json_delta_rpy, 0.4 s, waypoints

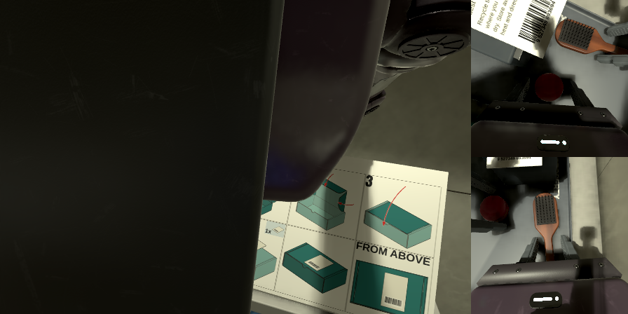R 661 -182 20, 10 49 -87, 98 -21 0, 45. L 568 -76 20, 34 1 -94, 4 -100 0, 80. Base. Camera -262 -58 454, 95 2 -32, 5 -100 7

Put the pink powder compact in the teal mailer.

{"right": {"position": {"x": -0.5, "y": 0.2, "z": -0.7}, "rotation": {"roll": -0.4, "pitch": -0.1, "yaw": 0.0}, "grip": 0.36}, "left": {"position": {"x": -0.2, "y": 0.1, "z": -0.2}, "grip": 0.67}, "base": {"forward": 0.0, "left": 0.1, "turn_left": 0.0}}
